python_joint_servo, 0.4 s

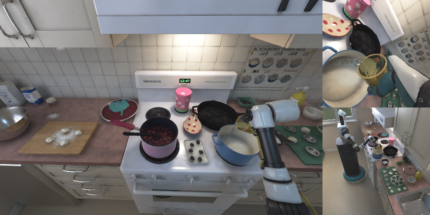R joints 28 31 104 17 -93 -3, 522 -433 1100, 0 -28 -96, 100 -1 0, 63, tips 16 9 124, 21 85 125, 4 88 125, -13 88 121, -28 80 109. Torso joints 449. Base. Head 2 38. Camera 79 -3 1564, 79 3 -62, 3 -100 0
arm.servo_j([0.489, 0.537, 1.814, 0.300, -1.629, -0.057])
arm.gripper.move(0.063)
arm.move_thumb(0.016, 0.009, 0.124)
arm.move_index(0.021, 0.085, 0.125)
arm.move_middle(0.004, 0.088, 0.125)
arm.move_ring(-0.013, 0.088, 0.121)
arm.move_little(-0.028, 0.080, 0.109)
torso.move(0.449)
base.move(0.000, 0.000, 0.000)
head.move(0.034, 0.664)

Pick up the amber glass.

arm.servo_j([0.480, 0.470, 1.816, 0.168, -1.620, -0.134])
arm.gripper.move(0.048)
arm.move_thumb(0.018, 0.051, 0.113)
arm.move_index(0.020, 0.062, 0.122)
arm.move_middle(0.004, 0.073, 0.123)
arm.move_ring(-0.012, 0.082, 0.121)
arm.move_little(-0.027, 0.080, 0.109)
